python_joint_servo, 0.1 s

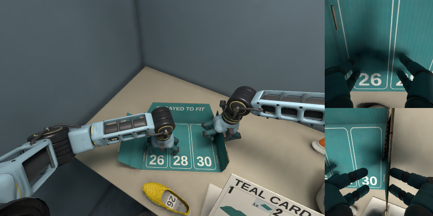R joints 94 40 -120 101 -90 59 -37, 448 -156 79, -1 7 -100, 12 -99 -7, 35, tips 19 -26 111, 19 26 110, -19 26 111, -19 -26 110. L joints 43 24 -73 98 -133 90 -16, 391 51 16, 1 0 -100, 12 -99 0, 81, tips 19 50 131, 19 -47 131, -19 -49 130, -19 49 131. Torso joints 811. Base. Head 9 52. Camera 124 12 645, 61 9 -79, 15 -99 0
right.servo_j([1.644, 0.697, -2.102, 1.768, -1.563, 1.031, -0.651])
right.gripper.move(0.035)
right.move_thumb(0.019, -0.026, 0.111)
right.move_index(0.019, 0.026, 0.110)
right.move_middle(-0.019, 0.026, 0.111)
right.move_ring(-0.019, -0.026, 0.110)
left.servo_j([0.744, 0.422, -1.276, 1.718, -2.327, 1.575, -0.277])
left.gripper.move(0.081)
left.move_thumb(0.019, 0.050, 0.131)
left.move_index(0.019, -0.047, 0.131)
left.move_middle(-0.019, -0.049, 0.130)
left.move_ring(-0.019, 0.049, 0.131)
torso.move(0.811)
base.move(0.000, 0.000, 0.000)
head.move(0.152, 0.909)

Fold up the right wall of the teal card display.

right.servo_j([1.668, 0.830, -2.109, 1.769, -1.540, 1.056, -0.796])
right.move_index(0.019, 0.027, 0.110)
right.move_middle(-0.019, 0.025, 0.110)
left.servo_j([0.746, 0.429, -1.270, 1.721, -2.312, 1.580, -0.283])
left.gripper.move(0.080)
left.move_thumb(0.019, 0.051, 0.131)
left.move_index(0.019, -0.047, 0.132)
left.move_middle(-0.019, -0.041, 0.131)
left.move_ring(-0.019, 0.042, 0.131)
torso.move(0.810)
